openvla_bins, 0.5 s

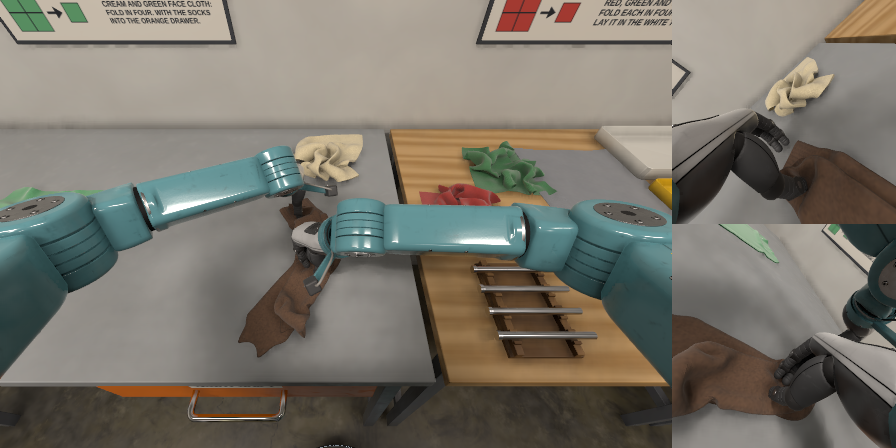R -46 82 567, 0 66 75, -64 -58 51, 12, tips 15 33 124, 21 60 125, 4 61 125. L -89 -52 677, -1 59 81, 10 80 -58, 53, tips 16 -11 124, 21 -79 125, 4 -79 125. Base. Head 0 49. Camera 1317, 0 -66 -75

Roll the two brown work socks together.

128 128 128 128 128 128 34 128 128 128 128 128 128 128 128 128 128 127 128 126 128 128 141 128 125 129 128 128 128 128 128 128 128 128 128 128 128
